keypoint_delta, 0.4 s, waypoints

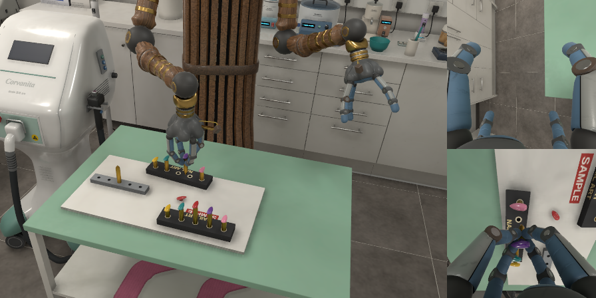R -94 821 1167, 0 100 0, -87 1 -49, 9, tips 0 -13 178, 14 0 178, 0 15 178, -15 0 178. L 530 643 1232, 25 82 -52, -91 2 -40, 195, tips 0 110 179, 110 0 179, 0 -110 179, -110 0 179. Base. Camera 1721, 2 55 83, 100 -4 0

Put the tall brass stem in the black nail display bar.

R514501505492500493506499505t500514492i479500487m500479487r520500488 L500500500m500500500 B500500500
